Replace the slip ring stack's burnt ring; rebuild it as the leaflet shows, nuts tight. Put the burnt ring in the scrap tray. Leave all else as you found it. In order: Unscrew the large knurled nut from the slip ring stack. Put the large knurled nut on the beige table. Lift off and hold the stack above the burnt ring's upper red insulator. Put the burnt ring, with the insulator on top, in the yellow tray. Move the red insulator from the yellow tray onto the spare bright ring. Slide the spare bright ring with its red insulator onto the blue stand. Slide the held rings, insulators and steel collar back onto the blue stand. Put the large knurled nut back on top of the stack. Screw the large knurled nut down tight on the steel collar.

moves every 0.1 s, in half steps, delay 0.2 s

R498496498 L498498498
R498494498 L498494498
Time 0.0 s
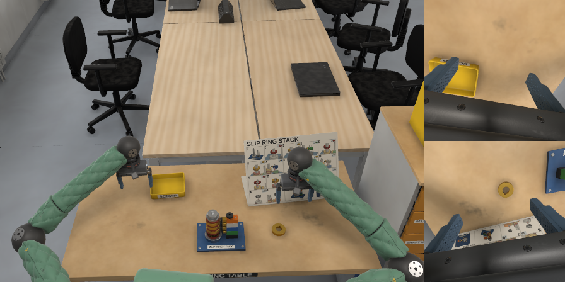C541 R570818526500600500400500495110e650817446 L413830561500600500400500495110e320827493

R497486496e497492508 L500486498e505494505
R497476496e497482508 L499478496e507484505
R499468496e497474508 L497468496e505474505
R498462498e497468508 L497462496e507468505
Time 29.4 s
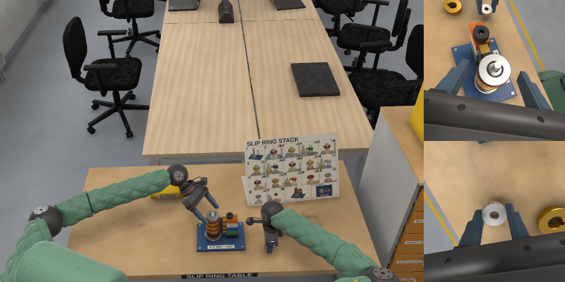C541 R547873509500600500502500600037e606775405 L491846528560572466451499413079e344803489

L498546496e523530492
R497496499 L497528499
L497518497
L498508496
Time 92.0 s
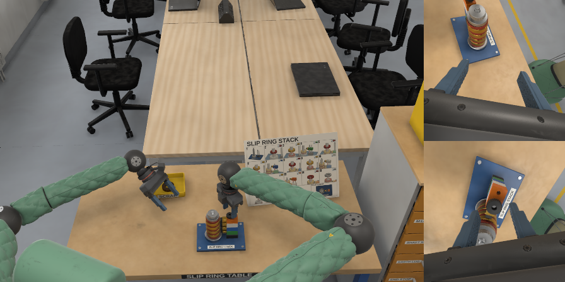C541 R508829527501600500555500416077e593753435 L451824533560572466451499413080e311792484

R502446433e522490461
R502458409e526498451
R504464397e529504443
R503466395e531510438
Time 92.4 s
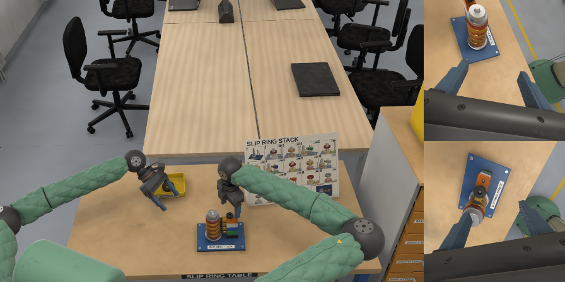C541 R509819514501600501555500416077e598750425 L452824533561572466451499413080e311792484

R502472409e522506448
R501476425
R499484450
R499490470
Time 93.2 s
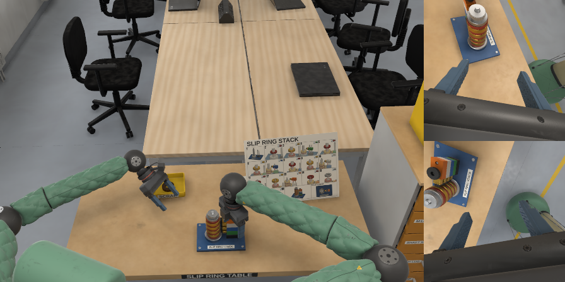C541 R510813490501600500555500416077e605753407 L451824533560572466451499413080e311793484

hold
hold
hold
hold
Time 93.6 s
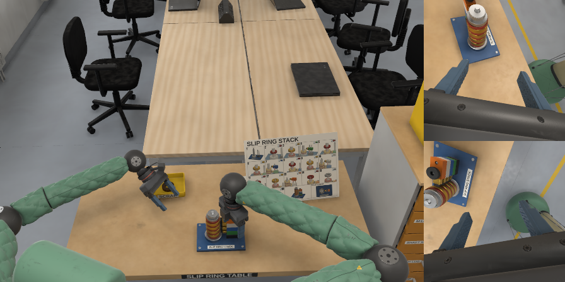C541 R510812490501600500555500416077e605753407 L452824533560572466451499413080e311792484

hold
hold
hold
hold
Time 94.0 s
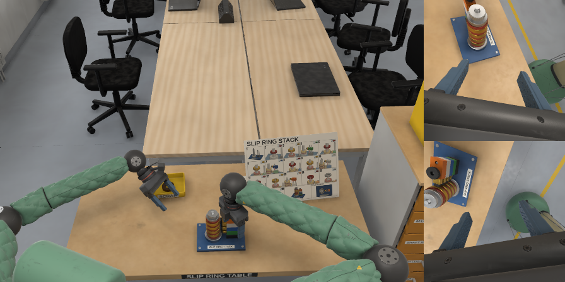C541 R510812490501600500555500416077e605753408 L451824533560572466451499413080e311792484

done
